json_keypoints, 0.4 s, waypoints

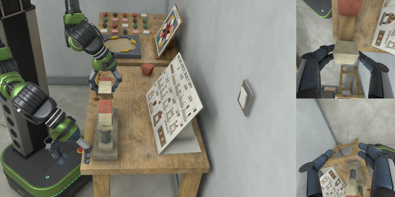R 692 -351 1016, 22 3 -97, -90 -39 -22, 61, tips 0 -39 145, 12 38 146, -12 38 146. L 550 -53 1055, 2 -3 -100, 77 63 0, 45, tips 0 31 145, 12 -31 146, -12 -31 146. Base. Camera 1207 -760 1772, -43 66 -62, 81 58 7
{"right": {"points": [665.3, -355.3, 1133.4, 728.0, -335.6, 1025.2, 655.8, -366.8, 1007.7], "thumb": [0.0, -39.4, 145.0], "index": [11.5, 38.3, 146.4], "middle": [-11.5, 38.2, 146.3]}, "left": {"points": [548.5, -49.8, 1174.9, 575.4, -32.6, 1054.8, 525.5, -73.6, 1055.1], "thumb": [0.0, 30.9, 145.0], "index": [11.5, -30.8, 146.3], "middle": [-11.5, -30.7, 146.3]}, "base": [0.0, 0.0, 0.000]}

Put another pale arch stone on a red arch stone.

{"right": {"points": [665.4, -355.1, 1133.4, 728.2, -335.3, 1025.2, 655.6, -366.7, 1007.7], "thumb": [0.0, -39.6, 145.1], "index": [11.5, 38.7, 146.4], "middle": [-11.5, 38.6, 146.3]}, "left": {"points": [551.0, -51.5, 1165.1, 572.1, -38.9, 1045.1, 533.6, -70.6, 1045.3], "thumb": [0.0, 16.3, 141.5], "index": [11.5, -19.0, 144.0], "middle": [-11.5, -18.8, 143.9]}, "base": [0.1, -0.1, 0.000]}
